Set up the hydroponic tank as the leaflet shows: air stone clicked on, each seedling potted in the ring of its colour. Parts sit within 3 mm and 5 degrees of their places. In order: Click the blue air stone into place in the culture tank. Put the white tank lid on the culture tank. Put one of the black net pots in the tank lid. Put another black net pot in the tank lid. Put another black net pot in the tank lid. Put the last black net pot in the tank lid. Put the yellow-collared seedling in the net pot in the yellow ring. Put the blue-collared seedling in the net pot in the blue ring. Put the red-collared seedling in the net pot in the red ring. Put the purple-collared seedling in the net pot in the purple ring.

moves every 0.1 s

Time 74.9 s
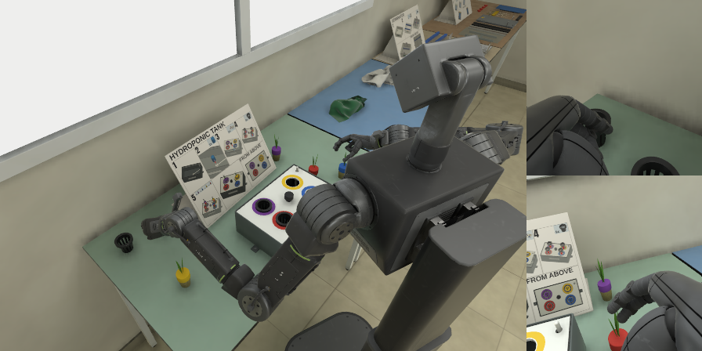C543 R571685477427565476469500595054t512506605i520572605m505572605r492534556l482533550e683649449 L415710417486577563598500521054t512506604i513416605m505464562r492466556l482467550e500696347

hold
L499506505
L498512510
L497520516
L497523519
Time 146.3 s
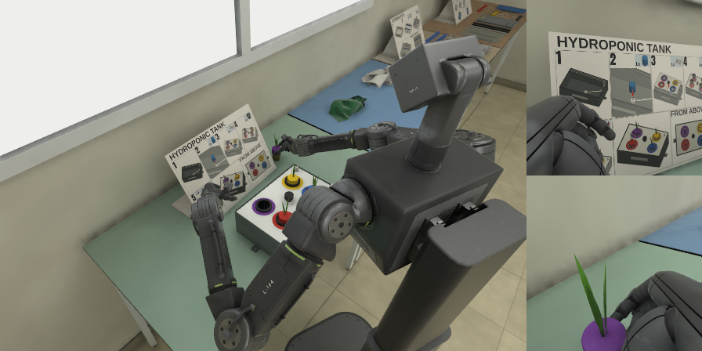C543 R517721529433571521530500595022t512514604i513562605m505536560r491534554l482533549e600660464 L471686428551564557574500433041t513498605i512424606m505464562r492466555l482467550e490680319

Rt501515497i501487498m500500497r500500498l501500498
Rr500500498
Rm500500497r500500498l500500498
Rr500500498l500500498
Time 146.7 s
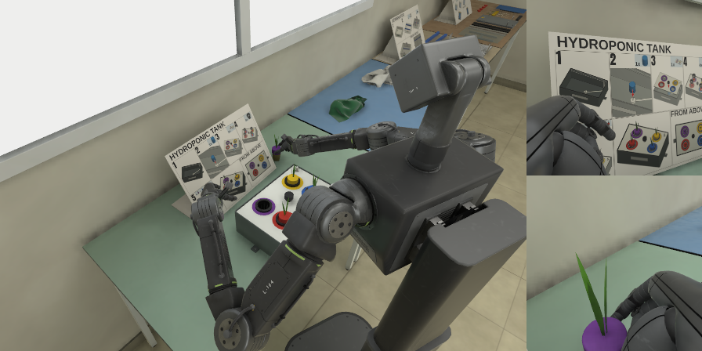C543 R517721529433571521530500595021t512516604i512563605m505536557r492534551l482533546e600660464 L471686428551564557574500433041t513498605i512424606m505464562r492466555l482467550e490680319

hold
R502497499i502486497m500500498r500500498l500501498
R502490499e502492505
R501480498
R501466494500499500500m500501498r500501498l500501499
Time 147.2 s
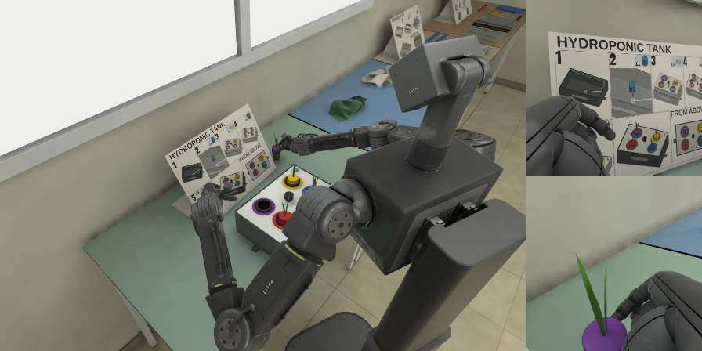C543 R517719529433571521530500595021t512516604i512563605m505536554r492534549l482534544e601658466 L471686428551564557574500433041t513498605i512424606m505464562r492466555l482467550e490680319

R500454489500497500500
R499442481500493500500e528469521
R498436474500489500500e529463521
R497434466500486500500e529461519
